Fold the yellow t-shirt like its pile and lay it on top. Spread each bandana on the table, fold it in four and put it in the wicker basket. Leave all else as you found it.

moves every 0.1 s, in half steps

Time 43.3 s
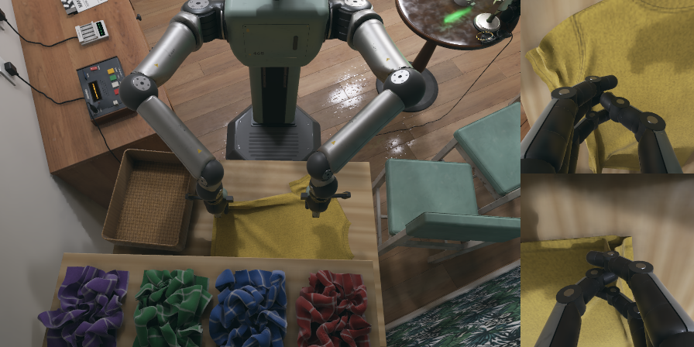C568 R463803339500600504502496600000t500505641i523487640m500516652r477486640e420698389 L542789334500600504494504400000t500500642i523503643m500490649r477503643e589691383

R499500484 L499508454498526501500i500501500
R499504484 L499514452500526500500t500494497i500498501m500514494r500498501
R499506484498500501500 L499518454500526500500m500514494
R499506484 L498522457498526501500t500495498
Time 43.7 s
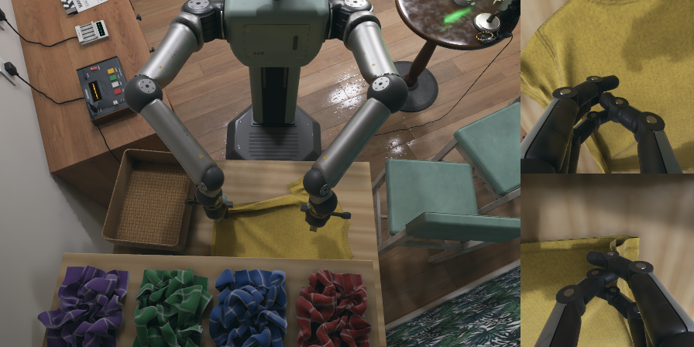C568 R462804335500600504502496600000t500506641i523487640m500516652r477486640e423699388 L542791325501600504476504403000t500499642i523504643m500489649r477504643e579694381

R500504485 L499522459498526499500t500494497
R500506485 L500522465499522498500t500494497
R500508485 L501522466500520500500t500495498m500513495e450546492
R501508487 L501526468498518501500t500495497e452558493
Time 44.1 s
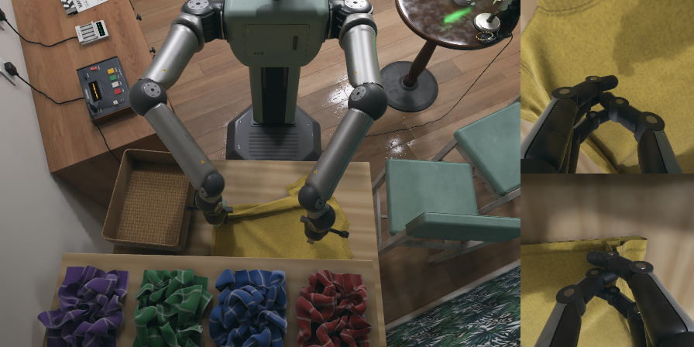C568 R462806331500600504502496600000t500505641i523487640m500516652r477486640e426701386 L541797315502600504457504410000t500500642i523503644m500489649r477502644e568701379

R501510487 L500528473498516501500
R501512489 L499530475500514500500t500496498i500499501r500499501
R500512492 L500526477500512500500t500494497i500499500
R500510494 L499522484498512501500m500514494r500500501
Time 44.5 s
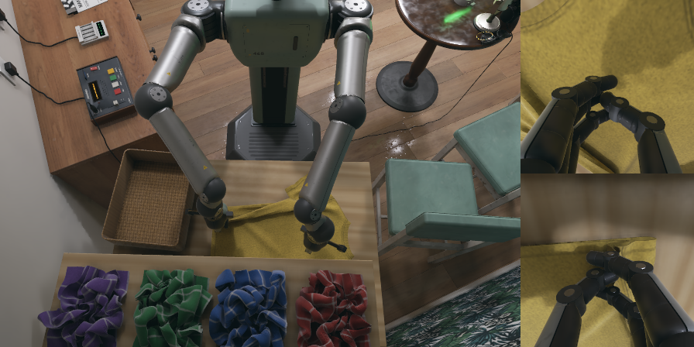C568 R462809328500600504502496600000t500506640i523487640m500516652r477486640e429703385 L541804308502600504447505415000t500500642i523502644m500489649r477502644e557713379

R501508496 L500518492498510501500t500496498i500499500m500512495r500499500
R501506498 L499514498498506501500t500495498m500513495r500500499e474540505
R499502498 L501508502498504501500e479538508
R500500500 Lt500493496i500501500m500514494r500501499e487524504
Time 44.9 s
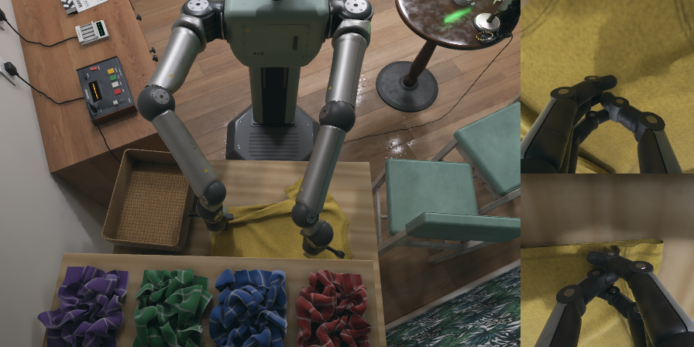C568 R462810326500600504502496600000t500506640i523487640m500517652r477486640e430705385 L541808306502600503442503418000t500500642i523501644m500489649r477502644e553719380

Lt500494496r500501500
Lt500494497
Lt500493496
Lt500494497
hold
Lt500495497
Lr500499500
hold
Lt500494497r500500501
Lt500491495i500501499m500515493r500502499
Lr500502499
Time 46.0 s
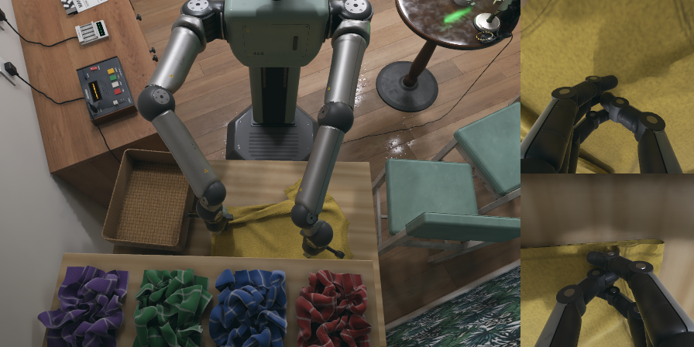C568 R462810326500600504502496600000t500506640i523487640m500517652r477486640e430705385 L541808306502600503442503418000t500500642i523503643m500489649r477503644e552720380

Lt500494497i500499500m500514494r500500499
Lt500492496i500501500m500515494r500501500
Lt500491495m500516493r500501500
hold
Lt500495498i500499501m500514495r500499501
Lt500497498i500498501m500513495r500497501
Lt500498499i500497501m500512495
Lt500499500i500497501m500511496r500496501
Lt500495498i500499500m500513495r500499500
Lt500492496i500502499m500514494r500502499
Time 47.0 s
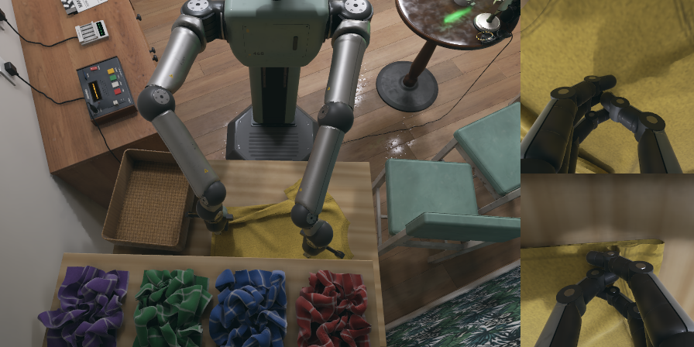C568 R462810326500600504502496600000t500506640i523487640m500517652r477486640e430705385 L541808306502600503442503418000t500500642i523502644m500489649r477501644e552720380

Lt500493496i500502499r500502499
Lt500494497i500501500m500513495r500501500
Lt500495497
hold
Lt500497499i500499501m500512495r500499501
Li500499500r500499500
Li500499500r500499500
Lt500499500i500498501m500510496r500498501
Lt500497498i500499500m500511495r500499500
hold
Lt500498499i500499500
Lt500491495i500503499m500515494r500503499
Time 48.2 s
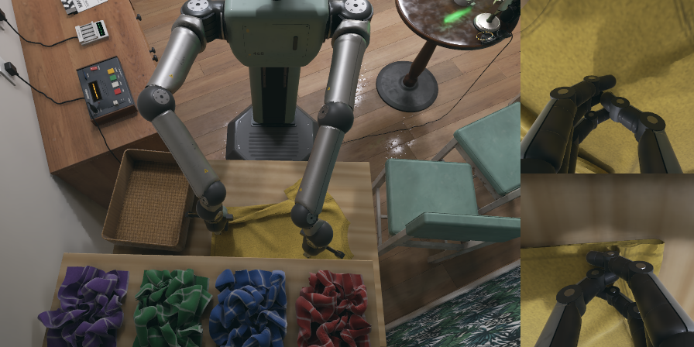C568 R462810326500600504502496600000t500506640i523487640m500517652r477486640e430705385 L541808306502600503442503418000t500501642i523500645m500489649r477500644e552720380

Lt500489494i500505498m500516493r500505498
Li500504498r500504498
Lt500494497i500501500m500514494r500501500
Lt500496498i500498501m500513495r500498501
hold
Lt500498499i500497501m500512495r500497501
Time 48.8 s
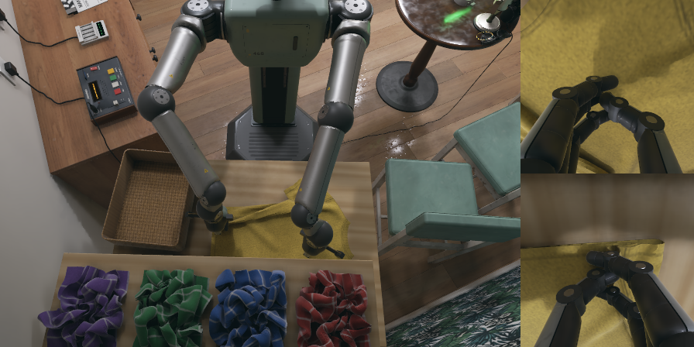C568 R462810326500600504502496600000t500506640i523487640m500517652r477486640e430705385 L541808306502600503442503418000t500499642i523503644m500489649r477503644e552720380

Lt500496499i500499501m500513495r500499501
Lt500495497i500500499m500514494
Li500501500r500501500
Lt500499500i500498501m500511496r500498501
Lt500496498i500499501m500513495r500500499
Lr500499500
Lt500498499i500499500m500511495r500499500
Lt500496498i500500499m500512495r500500501
L501496510500496500500t500500499i500496500m500508496r500496501
L501490518500492500500t500514502i500484502m500495498r500484502
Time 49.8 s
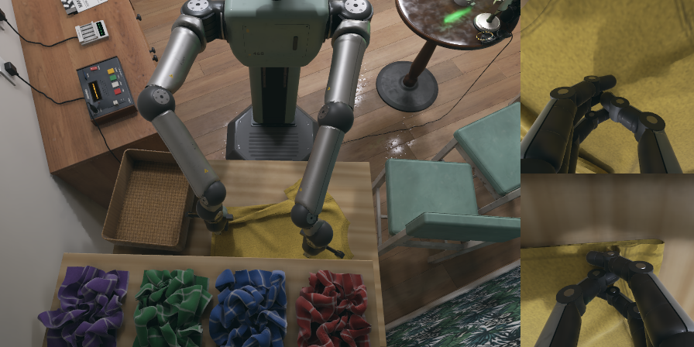C568 R462810326500600504502496600000t500507640i523487640m500517652r477486640e430705385 L541808306502600503443504418000t500500642i523501644m500489649r477500645e552720380

L502484529500488500500t500523503i500471503m500483499r500472502
L502480537500482500500t500527503i500476502m500478499e555462490
L501476546500476500500t500525501i500481500m500483499r500481500e574458491
L500472550500472500500i500489500m500491499r500489500e574466495
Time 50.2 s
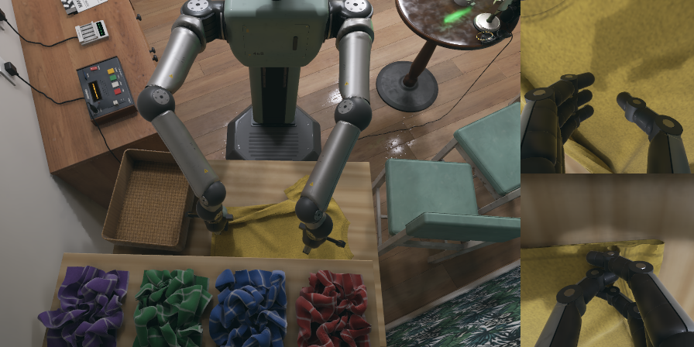C568 R462810326500600504502496600000t500506640i523487640m500517652r477486640e430705385 L540805311502600503453503412029t500521645i523476647m500474648r477476647e565711378

L498474551500472500500e561472501
L498478551502472499500e551474504
L498482551502470501500e541478505
L495486549501470502500e533478505
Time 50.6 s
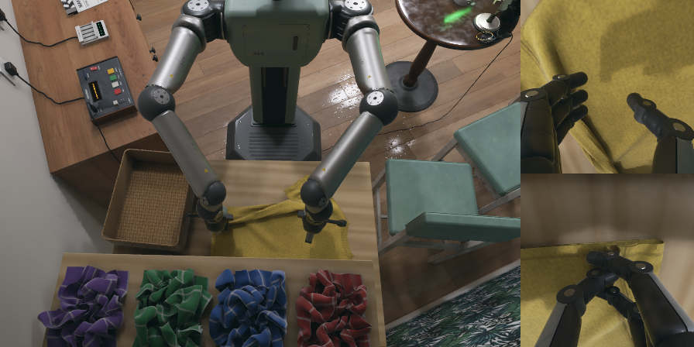C568 R462810326500600504502496600000t500506640i523487640m500517652r477486640e430705385 L540799321501600503473503404047t500533645i523468647m500469647r477469647e579704379

L496492551500470500500e529480506
L498492551500470500500e527482507
L498496551500470500500e527488507
L496500551500470500500
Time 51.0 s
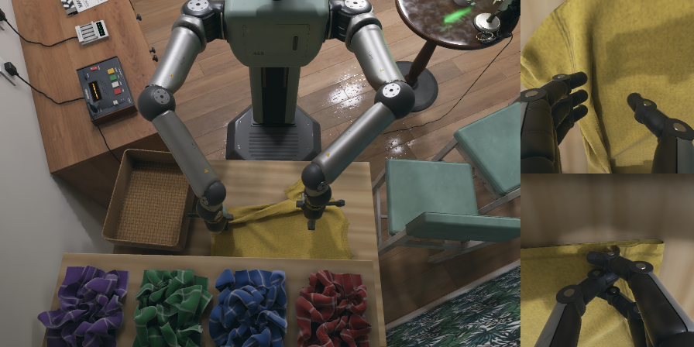C568 R462810326500600504502496600000t500507640i523487640m500517652r477486640e430705385 L539797333500600503499503400047t500534645i523468647m500469647r477468647e588699381

L496504551501472502500
L495504549501472502500
L496506551500470500500e520504505
L496510551500470500500e514496504
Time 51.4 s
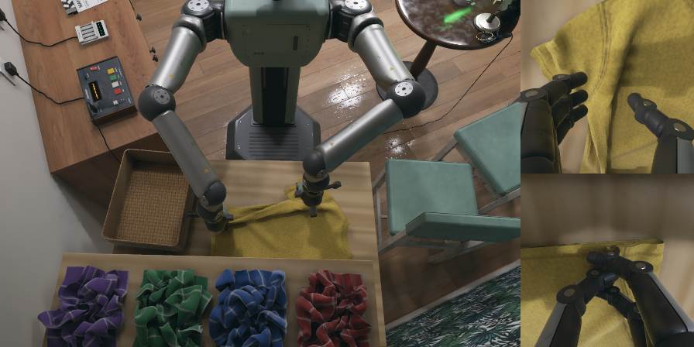C568 R462810326500600504502496600000t500506640i523487640m500517652r477486640e430705385 L538799344499600502521503402047t500534645i523468647m500469647r477468647e595700382

L496512551500472500500e514500504
L497514553500472500500e513512502
L496516551500472500500e515516502
L496516545500476500500
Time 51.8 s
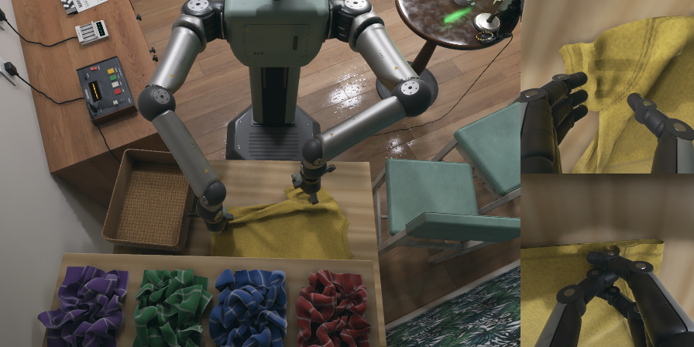C568 R462810326500600504502496600000t500506640i523487640m500517652r477486640e430705384 L537802355499600502542502409047t500534645i523468647m500469647r477468647e599701383

L496514537500480500500
L497512526500486500500
L498506515500492500500
hold
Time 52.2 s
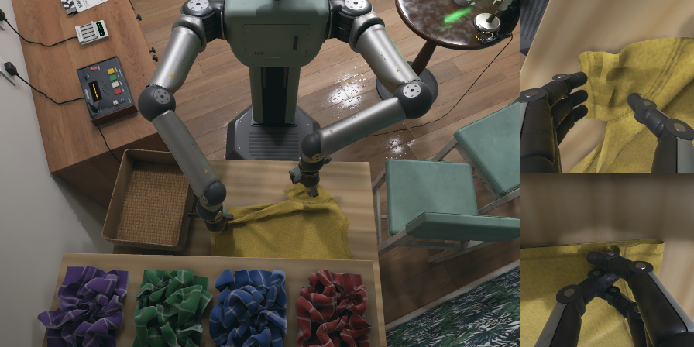C568 R462810326500600504502496600000t500507640i523487640m500517652r477486640e430705384 L536805361499600502552502415047t500534645i523468647m500469647r477468647e600704384

L501498504
hold
hold
R499498504 L499498502
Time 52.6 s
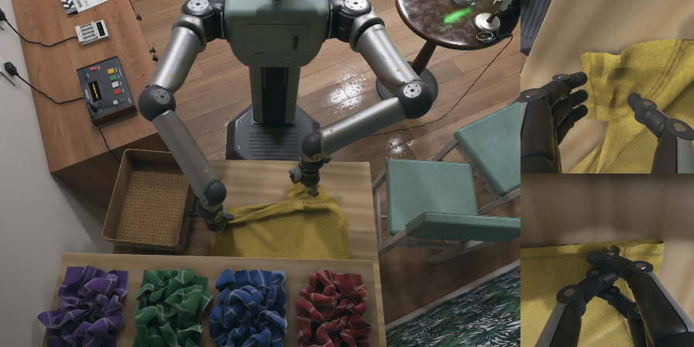C568 R462810326500600504502496600000t500506640i523487640m500517652r477486640e430705384 L537805361499600502552502415047t500534645i523468647m500469647r477468647e600704384

R500498508 L500498506 B502500500
R501498512 L499498513 B505500500
R500498515 L500500515 B507500500
R499500519 L501500516 B509500500
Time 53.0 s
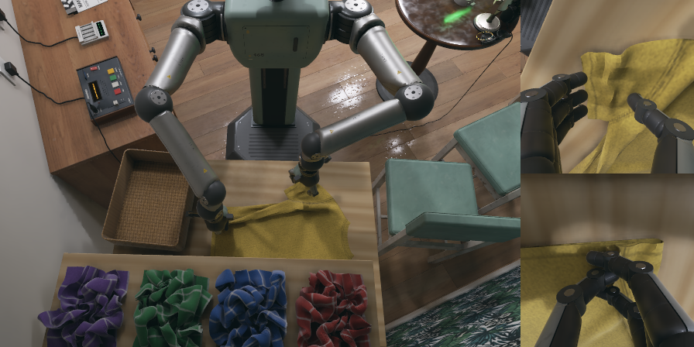C568 R462810326500600504502496600000t500506640i523487640m500517652r477486640e428704383 L536805361499600502552502415047t500534645i523468647m500469647r477468647e601704382

R501500525 L500498523 B511500500
R501498527 L501498527 B512500500
R500498529 L502500529 B513500500
R501498531 L501500531 B515500500
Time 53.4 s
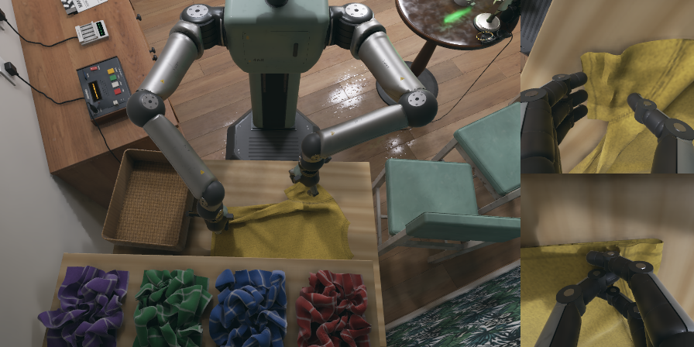C568 R462810327500600503502497600000t500507640i523487640m500517652r477486640e424703380 L536805361499600502552502415047t500534645i523468647m500469647r477468647e602704377

R501500531 L501498533 B516500500
R501500531 L501498531 B515500500
R499498534 L501498531 B515500500
R501496533 L501498533 B515500500
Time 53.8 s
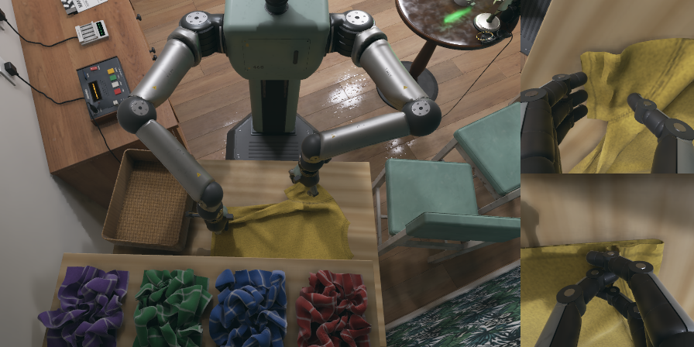C568 R462810326500600503502497600000t500506640i523487640m500517652r477486640e419703375 L536805361499600502552502415047t500534645i523468647m500469647r477468647e603705371

R502498529 L501500531 B514500500
R501500527 L501500527e504496501 B513500500
R501500525 L500498523 B511500500
R500498523 L500498521 B510500500
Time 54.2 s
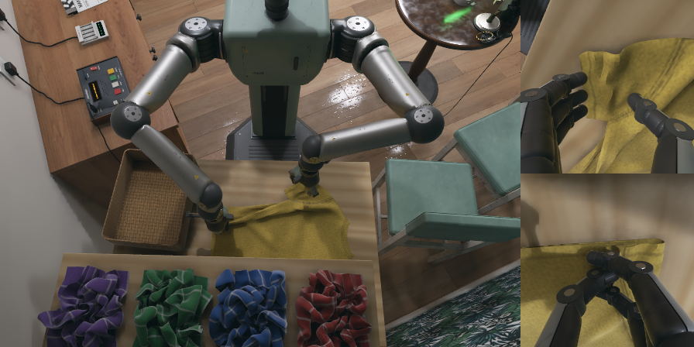C568 R462811326500600504502496600000t500506640i523487640m500517652r477486640e415702371 L536805361499600502552502415047t500534645i523468647m500469647r477468647e604704366

R499498519 L500498521 B508500500
R500498515 L502498514 B506500500
R501498510 L501498510 B504500500
hold
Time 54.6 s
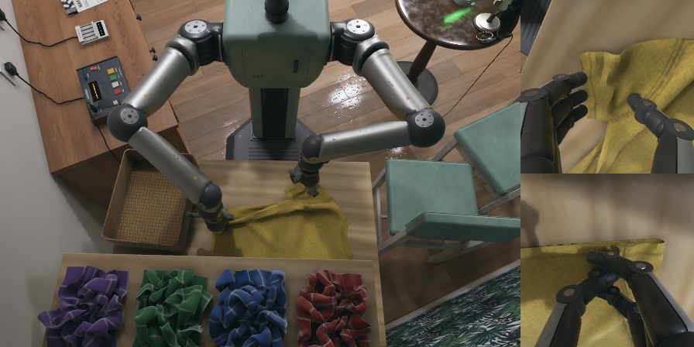C568 R462810326500600504502496600000t500507640i523487640m500517652r477486640e414702369 L536805361499600502552502415047t500534645i523468647m500469647r477468647e604704363

hold
hold
L501502502
L501508502
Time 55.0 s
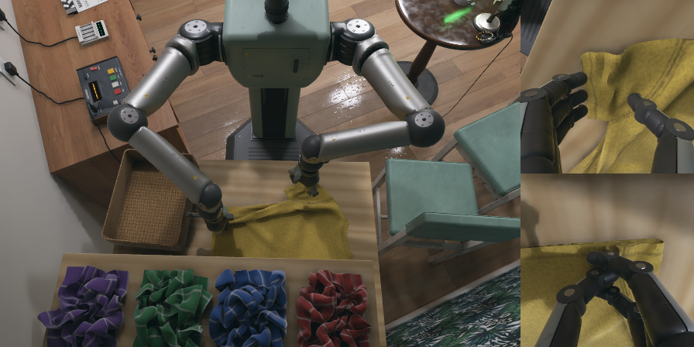C568 R462810326500600504502496600000t500506640i523487640m500517652r477486640e414702369 L536805361499600502552502415047t500534645i523468647m500469647r477468647e604705363

L500512500
L501514502
L501514502
L501514502
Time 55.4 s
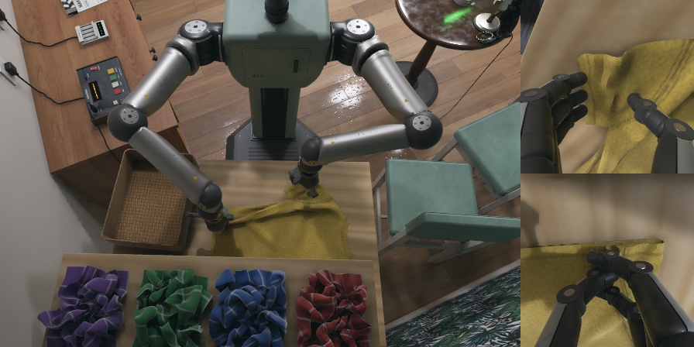C568 R462810326500600504502496600000t500506640i523487640m500517652r477486640e414702369 L536809361499600502552502415047t500534645i523468647m500469647r477468647e604707362

L501514502
L500514500
L498512501
R501498502 L499508502
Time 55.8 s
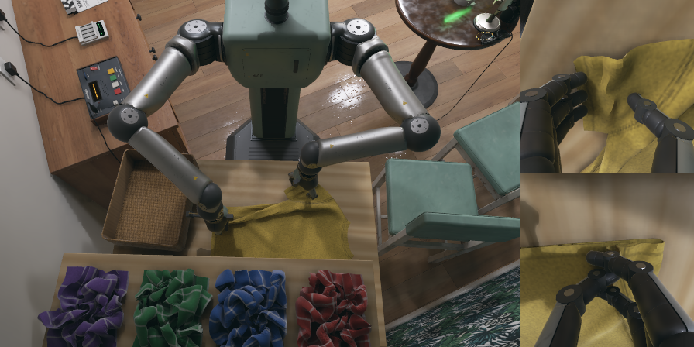C568 R462810326500600504502496600000t500507640i523487640m500517652r477486640e414702369 L536812361499600502552502415047t500534645i523468647m500469647r477468647e603709362

L501504502
Lm500499500
hold
Li500500499m500499499
Lt500499501i500502500m500502500r500502500
Lt500495500i500505500m500505500r500505500
L502502499
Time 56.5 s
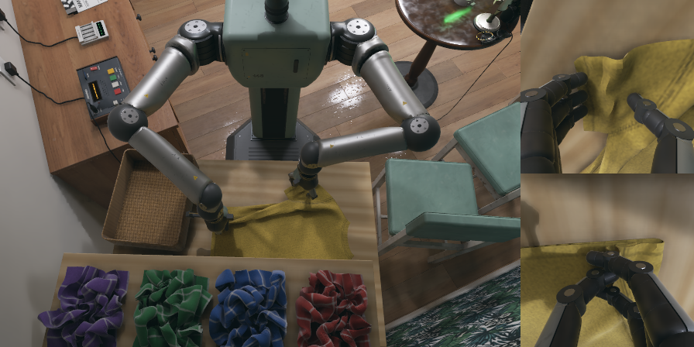C568 R462810326500600504502496600000t500506640i523487640m500517652r477486640e414702368 L536812361499600502552502415046t500533645i523469647m500470647r477469647e603709362

Lt500495500i500505500m500505500r500505500
L502502499t500495500i500505500m500505500r500505500
L504502499t500495500i500505500m500505500r500505500
Lt500495500i500505500m500505500r500505500
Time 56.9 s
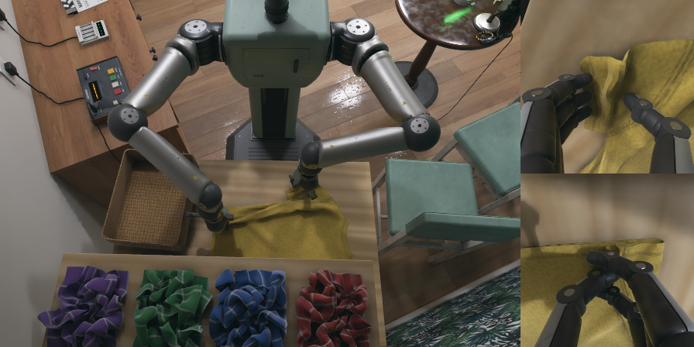C568 R462810326500600504502496600000t500507640i523487640m500517652r477486640e414702368 L537812360499600502552502415035t500528645i523475647m500476647r477475647e603709362

L502502501t500495500i500505500m500505500r500505500
L504502501t500495500i500505500m500505500r500505500
L504502499t500495500i500505500m500505500r500505500
Lt500496500i500505500m500505500r500505500
